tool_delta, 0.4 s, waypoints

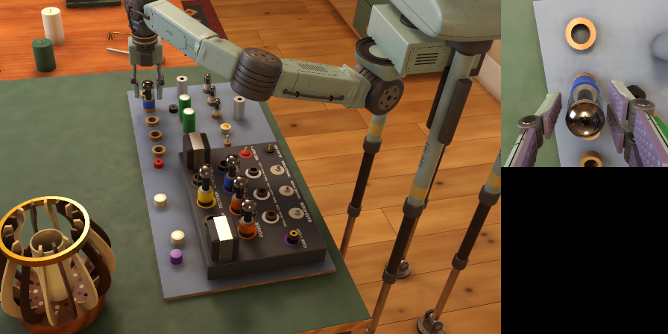R -221 879 1327, 0 100 0, 98 0 17, 47. Base. Camera 952, 4 65 76, 100 -6 0

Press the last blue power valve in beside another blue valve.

R500500502500500500453 B500500500
